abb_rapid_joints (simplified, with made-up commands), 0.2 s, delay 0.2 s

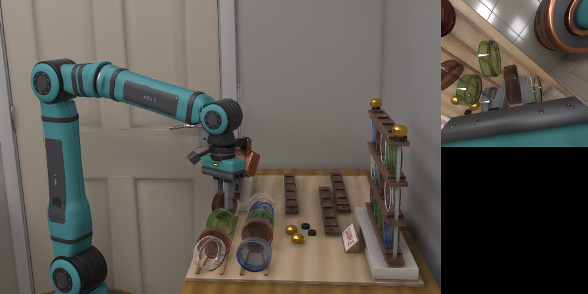R joints 11 -6 108 -1 78 -74, 585 -100 78, 0 -1 -100, -90 44 0, 22. Camera 1047 -1423 560, -32 92 -23, 95 33 -3
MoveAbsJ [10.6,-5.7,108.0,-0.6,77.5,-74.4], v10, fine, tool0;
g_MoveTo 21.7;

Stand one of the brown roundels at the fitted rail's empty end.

MoveAbsJ [1.4,-1.1,92.2,-5.5,95.4,-38.0], v400, fine, tool0;
g_MoveTo 0.0;
